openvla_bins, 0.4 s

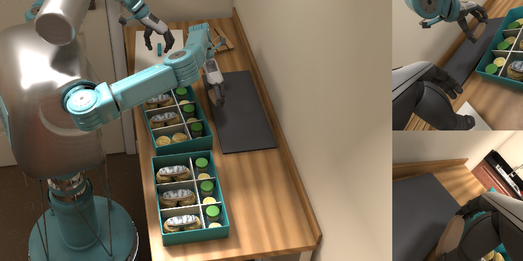R 66 -122 1922, 2 73 68, 34 64 -69, 80, tips 15 1 125, 21 95 126, 4 96 125. L -140 -305 2025, -1 73 68, -98 -13 12, 44, tips 15 -17 124, 21 -76 125, 4 -76 126. Base. Camera 1386, 0 -70 -71

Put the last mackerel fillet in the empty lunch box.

130 100 102 142 125 133 174 128 128 128 128 128 128 128 128 128 150 122 121 95 119 128 116 128 128 128 128 128 128 128 128 128 128 128 128
